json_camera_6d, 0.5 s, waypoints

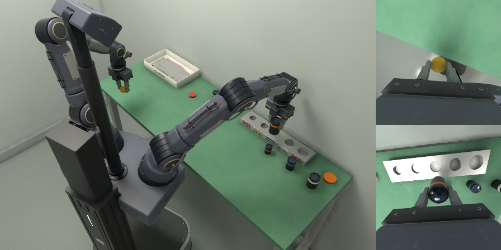R 381 -6 1413, 2 69 72, 66 54 -53, 46. L -317 -182 1610, 2 69 72, 86 36 -37, 38. Base. Camera 2002, -2 -70 -72
{"right": {"position": [0.381, -0.006, 1.413], "rotation": [0.753, -0.484, 0.445, 0.657, 0.535, -0.530], "gripper": 0.046}, "left": {"position": [-0.317, -0.182, 1.610], "rotation": [0.515, -0.624, 0.588, 0.857, 0.361, -0.367], "gripper": 0.038}, "base": [0.000, 0.000, 0.000]}

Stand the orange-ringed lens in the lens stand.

{"right": {"position": [0.500, 0.055, 1.374], "rotation": [0.748, -0.489, 0.449, 0.664, 0.525, -0.533], "gripper": 0.036}, "left": {"position": [-0.317, -0.182, 1.609], "rotation": [0.515, -0.624, 0.588, 0.857, 0.360, -0.368], "gripper": 0.028}, "base": [0.000, 0.000, 0.000]}
